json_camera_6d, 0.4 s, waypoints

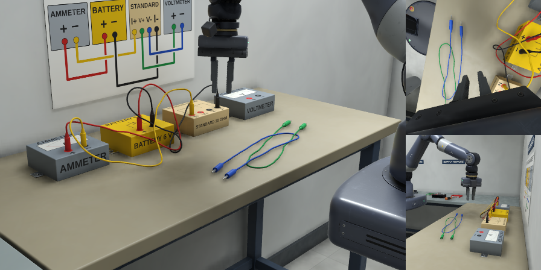R 44 -110 1294, -3 98 22, -99 -6 13, 22. Camera 472, 1 -94 -33
{"arm": {"position": [0.044, -0.110, 1.294], "rotation": [-0.135, 0.210, -0.968, -0.990, -0.056, 0.126], "gripper": 0.022}}

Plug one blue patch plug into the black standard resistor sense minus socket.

{"arm": {"position": [0.040, -0.099, 1.270], "rotation": [0.507, 0.276, -0.817, -0.862, 0.163, -0.480], "gripper": 0.022}}
